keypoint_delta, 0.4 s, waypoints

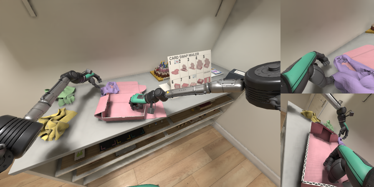R -38 474 392, -26 96 11, -90 -28 33, 0, tips 21 44 80, 18 43 123, 6 44 74, -10 40 67, -22 39 60. L -308 423 589, 36 91 22, 12 20 -97, 42, tips 15 -18 124, 23 -76 125, 6 -75 125, -10 -41 66, -21 -40 59. Base. Head -6 33. Camera 489, 1 66 75, 100 -1 0

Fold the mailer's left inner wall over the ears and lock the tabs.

R502509498503500499503500499t500500500i502491495m500500500r500500500l500500500 L496482497500502496499500505t500500500i500500500m500499499l500500500 B500500500 E501500
